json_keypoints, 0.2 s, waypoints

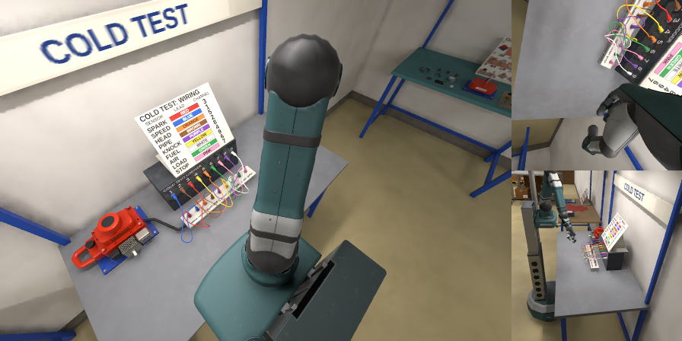R 278 -410 363, -2 -93 -36, 66 26 -71, 13, tips 18 27 106, 17 67 107, 6 44 75. Base. Head -46 54. Camera -15 121 991, 42 -42 -80, -71 -70 0
{"arm": {"points": [279.8, -298.5, 406.7, 267.0, -414.6, 374.8, 288.7, -405.9, 351.4], "thumb": [17.5, 27.4, 106.1], "index": [17.5, 66.8, 107.5], "middle": [6.0, 44.1, 74.8]}, "base": [0.0, 0.0, 0.000], "head": [-0.795, 0.936]}

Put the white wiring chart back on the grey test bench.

{"arm": {"points": [283.3, -299.2, 405.7, 270.3, -415.3, 373.8, 292.0, -406.5, 350.2], "thumb": [17.4, 26.7, 106.3], "index": [17.5, 67.0, 107.4], "middle": [6.0, 44.1, 74.7]}, "base": [42.0, 0.0, 0.001], "head": [-0.794, 0.936]}
